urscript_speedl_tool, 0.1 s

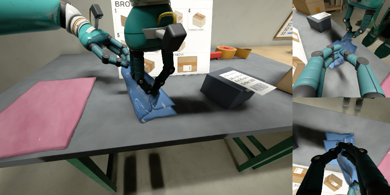R 16 140 203, 6 100 3, -93 7 -36, 0, tips 0 -7 145, 12 1 147, -12 4 146. L -64 119 296, 78 46 -43, -49 0 -87, 0, tips 0 4 146, 12 -8 147, -12 -7 147. Base. Head -7 40. Camera 234, 0 65 76, 100 0 0

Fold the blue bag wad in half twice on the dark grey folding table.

speedl(in_tool([-0.019, 0.118, -0.037, 0.33, 0.01, 0.24]), a=5) # right
rq_move(255) # right
set_thumb([0.000, 0.000, 0.000]) # right
set_index([0.000, 0.000, 0.000]) # right
set_middle([0.000, 0.000, 0.000]) # right
speedl(in_tool([-0.043, 0.035, -0.060, 0.07, -0.01, -0.11]), a=5) # left
rq_move(255) # left
set_thumb([0.000, 0.000, 0.000]) # left
set_index([0.000, 0.000, 0.000]) # left
set_middle([0.000, 0.000, 0.000]) # left
set_base([0.000, 0.000, 0.00])
set_head([0.00, 0.00])
